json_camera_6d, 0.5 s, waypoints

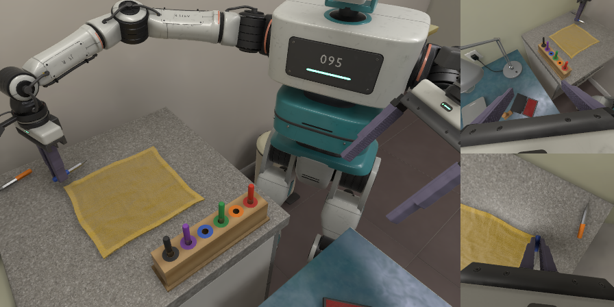R -442 55 837, 0 77 64, -82 -37 45, 12. L 231 46 529, -59 69 42, -24 -65 72, 128. Base. Camera 1517, 0 -74 -68
{"right": {"position": [-0.442, 0.055, 0.837], "rotation": [-0.579, 0.520, -0.628, -0.815, -0.370, 0.446], "gripper": 0.012}, "left": {"position": [0.231, 0.046, 0.529], "rotation": [-0.769, -0.321, -0.553, -0.243, -0.653, 0.717], "gripper": 0.128}, "base": [0.000, 0.000, 0.000]}

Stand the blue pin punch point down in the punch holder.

{"right": {"position": [-0.341, 0.040, 0.750], "rotation": [-0.318, 0.287, -0.904, -0.938, 0.045, 0.344], "gripper": 0.000}, "left": {"position": [0.231, 0.046, 0.529], "rotation": [-0.769, -0.319, -0.554, -0.246, -0.653, 0.716], "gripper": 0.128}, "base": [0.000, 0.000, 0.000]}
